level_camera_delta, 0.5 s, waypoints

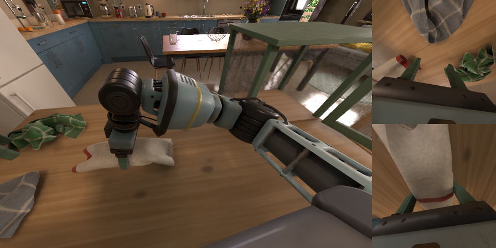R -176 327 209, -26 96 -3, 10 -1 -99, 84. L -454 263 180, 12 98 15, -82 1 57, 66. Base. Head -15 45. Camera 1200, 0 71 71, 100 0 0

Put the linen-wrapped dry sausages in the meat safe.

R525493498500499501492 L500500500 B500500500
